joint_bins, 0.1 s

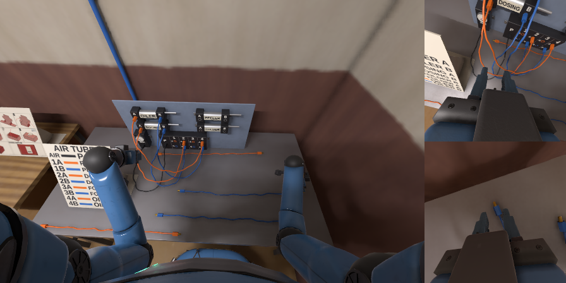R joints 16 12 82 -29 -89 80, 480 -442 825, -6 -48 -87, -99 13 0, 32. L joints 23 3 138 10 -107 -10, 468 345 1063, 57 7 -82, 13 -99 0, 32. Torso joints 718. Base. Camera 106 3 1638, 62 3 -78, 4 -100 0

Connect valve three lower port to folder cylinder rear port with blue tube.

126 124 126 121 138 126 88 128 128 128 128 128 128 87 128 128 128 128
